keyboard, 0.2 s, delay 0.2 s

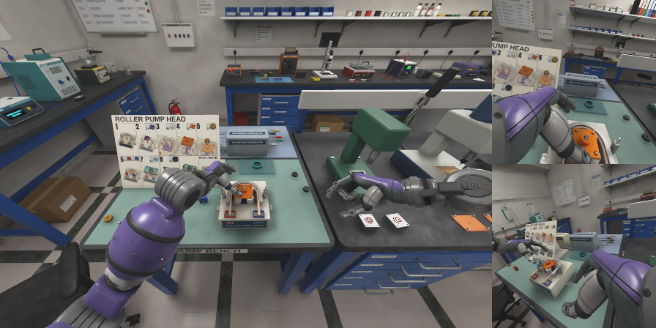R 237 361 252, -68 71 -19, -27 0 96, 26, tips 15 18 124, 15 75 125, 6 44 74, -10 40 66. L -37 393 360, 61 76 22, 31 3 -95, 84, tips 15 1 124, 24 -96 126, 6 -99 125, -10 -40 66. Base. Head 0 41. Camera 546, 0 66 75, 100 0 0

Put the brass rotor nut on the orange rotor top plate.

L> a46 f10 s4 k1 j4 x36 thumb 0 -8 0 index 0 7 0 middle 0 7 0
